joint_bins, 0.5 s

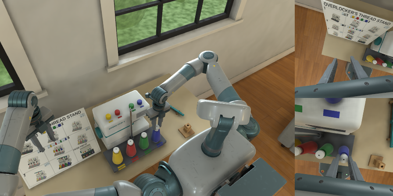R joints 97 27 -101 127 -90 80 -81, 448 -72 163, 0 0 -100, 0 -100 0, 30. L joints 132 71 -108 105 -71 108 -121, 484 479 403, 0 0 -100, 41 -91 0, 48. Torso joints 666. Base. Camera -146 424 1204, 56 -40 -72, -56 -83 3

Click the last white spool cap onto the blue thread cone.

121 127 124 126 119 125 128 41 127 127 127 127 127 127 127 96 129 128 128 128
